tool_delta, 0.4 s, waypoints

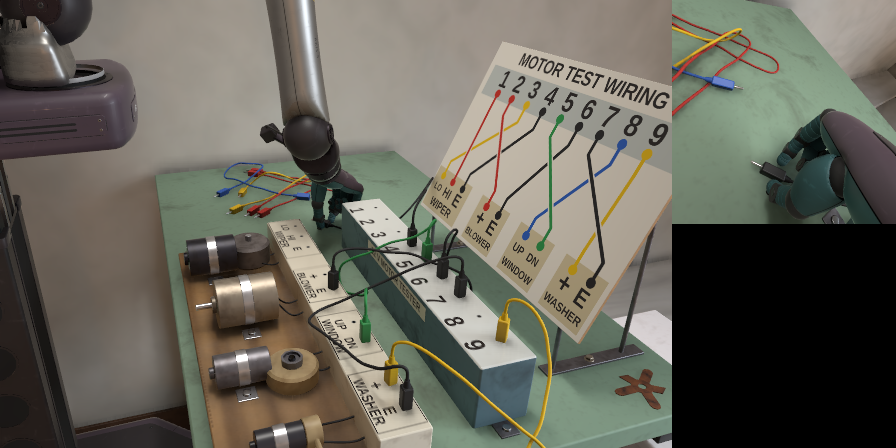R -15 475 1017, -13 99 10, 58 0 82, 8, tips 16 30 124, 16 64 125, 7 44 74, -10 40 66, -21 39 60. Base. Camera 489, 0 43 90, 100 0 0

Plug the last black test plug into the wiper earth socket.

R499499505501499501497t499504500i500496500m500499500r500500499l500500500 B500500500
